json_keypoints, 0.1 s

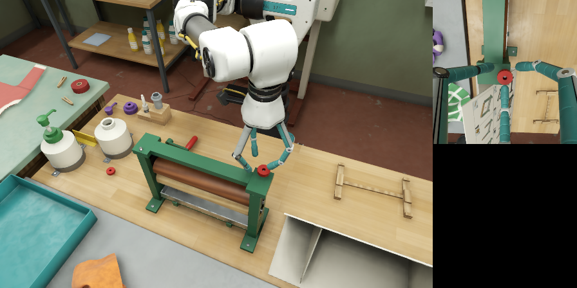R 632 153 287, 0 0 -100, -91 42 0, 41, tips 0 -27 199, 24 13 199, -24 13 199. Base. Camera 1041 282 830, -58 -33 -75, -45 89 -5
{"arm": {"points": [631.4, 152.2, 406.7, 659.6, 139.8, 286.7, 603.8, 165.4, 286.7], "thumb": [0.0, -27.0, 199.3], "index": [23.9, 13.3, 199.3], "middle": [-23.5, 13.4, 199.2]}, "base": [0.0, 0.0, 0.000]}

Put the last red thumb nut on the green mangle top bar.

{"arm": {"points": [637.1, 93.8, 412.7, 665.7, 82.4, 292.7, 608.9, 106.1, 292.7], "thumb": [0.0, -28.0, 199.3], "index": [23.9, 13.4, 199.2], "middle": [-23.7, 13.3, 199.2]}, "base": [0.0, -0.1, 0.000]}
